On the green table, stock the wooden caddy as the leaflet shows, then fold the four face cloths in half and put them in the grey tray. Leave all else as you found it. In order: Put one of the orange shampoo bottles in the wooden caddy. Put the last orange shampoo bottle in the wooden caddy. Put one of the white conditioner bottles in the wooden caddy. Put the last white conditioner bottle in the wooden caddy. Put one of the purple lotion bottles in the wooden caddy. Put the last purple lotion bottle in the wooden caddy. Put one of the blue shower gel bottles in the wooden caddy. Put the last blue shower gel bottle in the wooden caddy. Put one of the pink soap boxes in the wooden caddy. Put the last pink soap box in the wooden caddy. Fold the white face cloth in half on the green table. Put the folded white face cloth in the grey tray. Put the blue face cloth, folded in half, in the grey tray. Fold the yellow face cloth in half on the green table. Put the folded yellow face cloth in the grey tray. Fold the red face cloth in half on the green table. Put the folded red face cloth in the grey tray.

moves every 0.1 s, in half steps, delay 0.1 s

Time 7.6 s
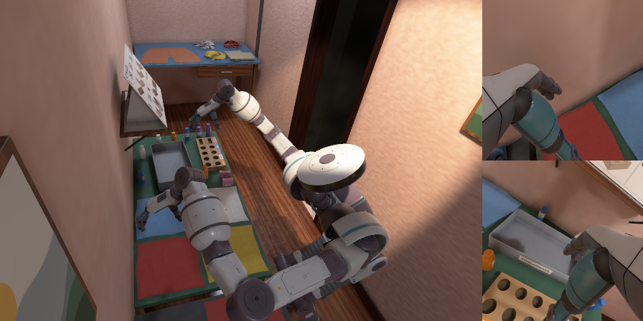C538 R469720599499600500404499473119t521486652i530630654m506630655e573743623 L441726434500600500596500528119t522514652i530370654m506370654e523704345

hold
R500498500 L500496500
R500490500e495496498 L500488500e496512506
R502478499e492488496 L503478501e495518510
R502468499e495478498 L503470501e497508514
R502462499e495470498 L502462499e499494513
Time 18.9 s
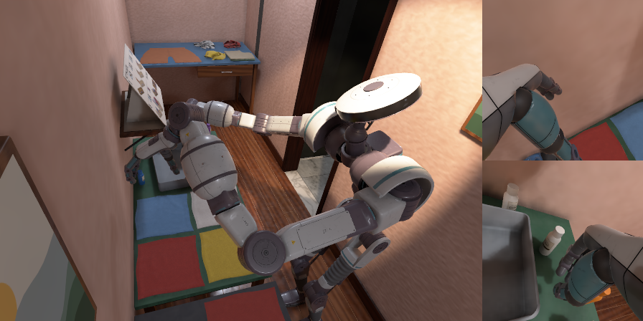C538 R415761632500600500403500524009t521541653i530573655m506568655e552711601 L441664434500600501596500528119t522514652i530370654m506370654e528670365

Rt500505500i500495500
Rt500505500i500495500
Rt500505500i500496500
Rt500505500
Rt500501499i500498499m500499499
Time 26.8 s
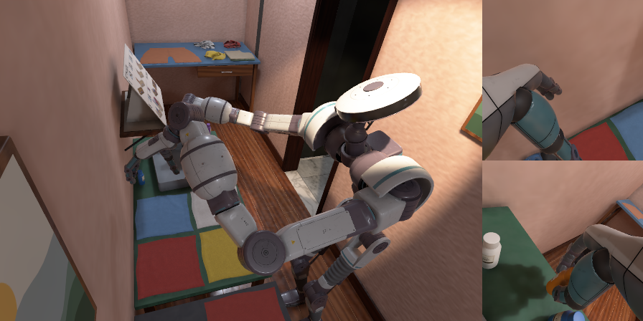C538 R417752650499600500430499572023t521535653i530579655m506579655e548708601 L440664434500600501596500528119t522514652i530370654m506370654e528670365

R506408493i500490497
R515412484500498500500
R529436464499496498500e529496521
R544462445499492498500e548516521
R556488432497490499500
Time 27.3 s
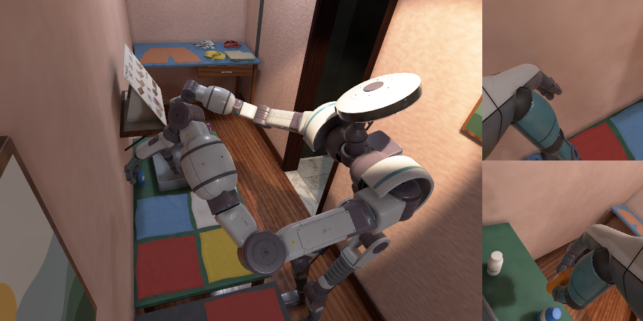C538 R422731644499600501429499570023t521535653i530578655m505578654e551701607 L441664434500600501596500528119t522514652i530370654m506370654e528670365

R561500428497492499500
R560506426499492498500
R560508426499490498500
R560508426497490497500
R560508426497490497500
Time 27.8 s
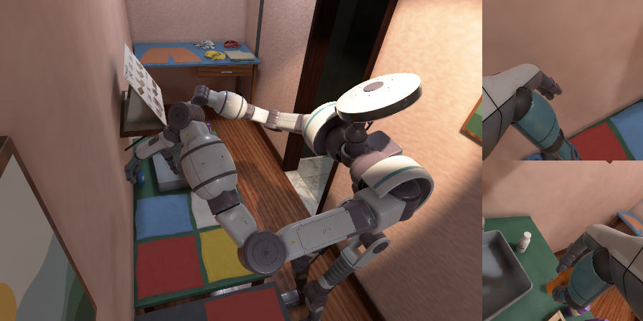C538 R438731625498600501423498564023t521535653i530578655m505578654e569709611 L441664434500600501596500528119t522514652i530370654m506370654e528671365

R558508427499490496500
R558508427499490498500
R560506426497492499500
R560506426497492497500
R560506426499490496500
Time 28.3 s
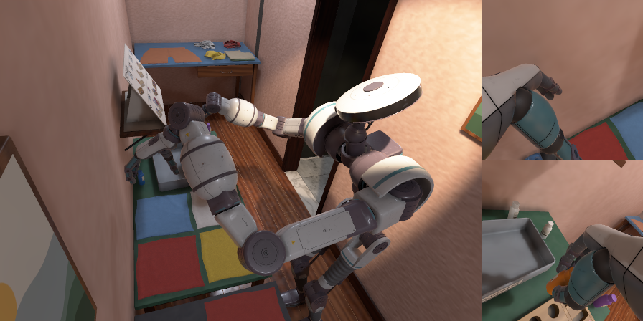C538 R455733603498600501417498556023t521535653i530578655m505578654e584720609 L441664434500600501596500528119t522514652i530370654m506370654e528671365

R560508426499490498500
R558512427499492498500e538522492
R556516428499492496500e536520493
R550526433499492496500e534522489
R538542441499494498500e530526484
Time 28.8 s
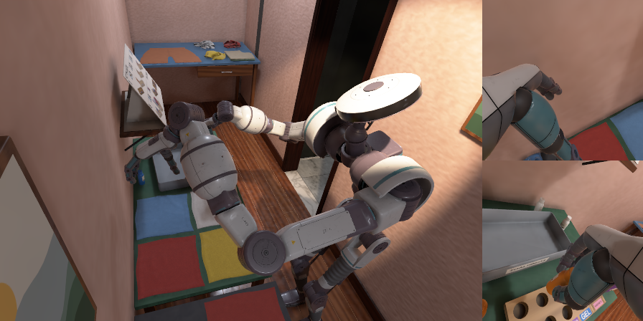C538 R469735585499600501414499550023t521535653i530578655m505578654e592726608 L441664434500600501596500528119t522514652i530370654m506370654e528670365

R526548454e527524486
R516546468497498499500
R508534480
R504524488
R502512493
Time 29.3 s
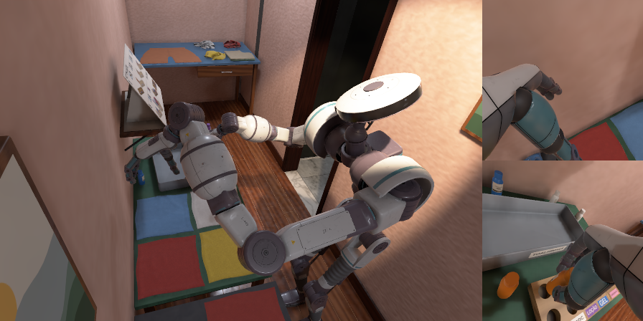C538 R474746576499600500412499548023t521535653i530578655m505578654e599732604 L441664434500600501596500528119t522514652i530370654m506370654e528670365

R501504497
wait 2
R498502501
R498506501
R498512501
R498516501
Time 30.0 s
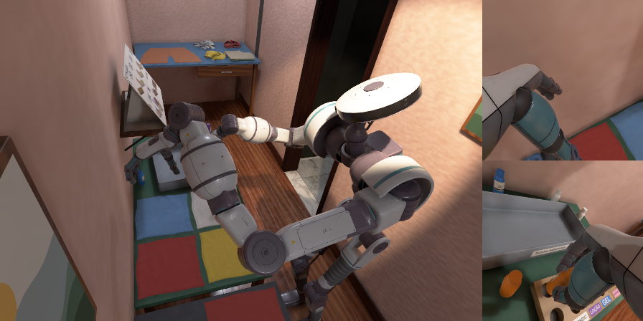C538 R474748575499600500412499548023t521535653i530578655m505578654e599732603 L441664434500600501596500528119t522514652i530370654m506370654e528670365

R498520501
R497522499
R499522498
R500522500
R500522500
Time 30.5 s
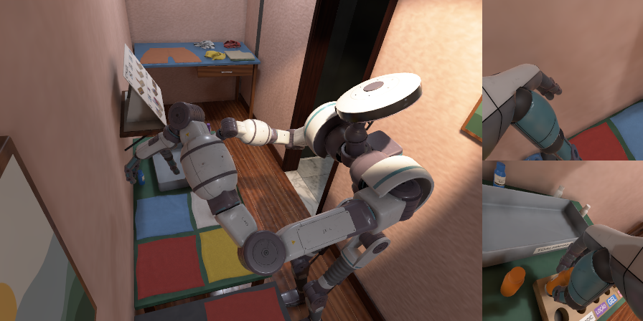C538 R474753575500600500412500548023t521535653i530578655m505578654e601734602 L441664434500600501596500528119t522514652i530370654m506370654e528670365

R500520500
R500518500
R500518500
R500512500
R500506500
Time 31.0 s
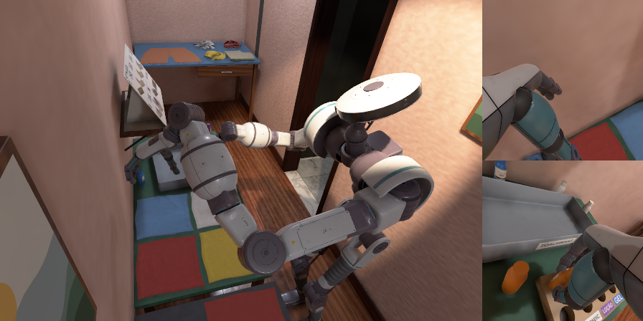C538 R474758575500600500412500548023t521535653i530578655m505578654e602736601 L441664434500600501596500528119t522514652i530370654m506370654e528670365

R500502500
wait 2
R500500500t501510498i499493498m501497499
Rt500503499i500498499m500499499
Rt500499500i500501500m500501500
hold
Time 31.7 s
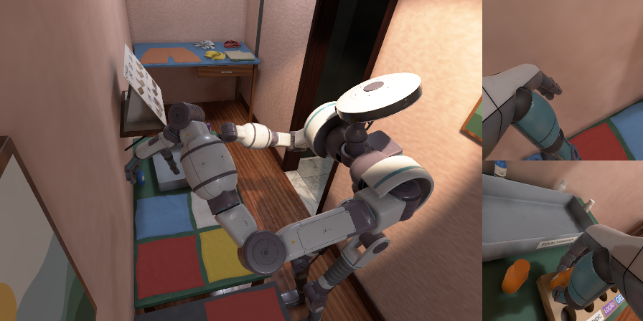C538 R474759575500600500412500548025t521533653i530579654m505579654e603736600 L441664434500600501596500528119t522514652i530370654m506370654e528670365

Ri500501500m500501500
Rt500499500i500501500m500501500
Rt500497500i500503500m500503500
Rt500493500i500508500m500508500
Rt500491500i500510500m500511500
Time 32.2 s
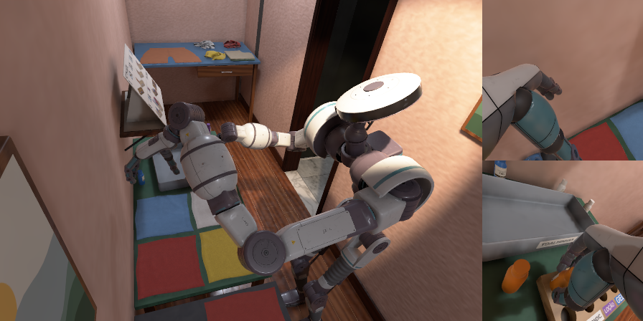C538 R474759575500600500412500548034t521530653i530584655m505584654e603736600 L441664434500600501596500528119t522514652i530370654m506370654e528670365

Ri500508500
Rt500497500
hold
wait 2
R500494500
R500484500
